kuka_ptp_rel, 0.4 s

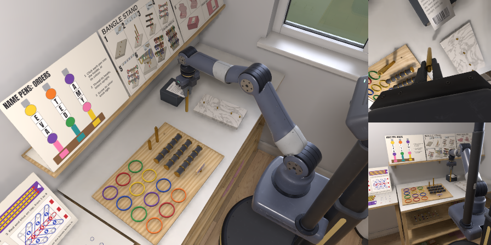R joints 11 53 45 0 82 5, 655 -115 986, 1 0 -100, -28 -96 0, 15. Torso joints 488. Base. Camera 90 815 2078, 34 -54 -77, -85 -53 0

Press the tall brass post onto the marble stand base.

PTP_REL {A1 8.56, A2 1.54, A3 -2.45, A4 0.01, A5 1.31, A6 0.86}
GRIP(0.0)
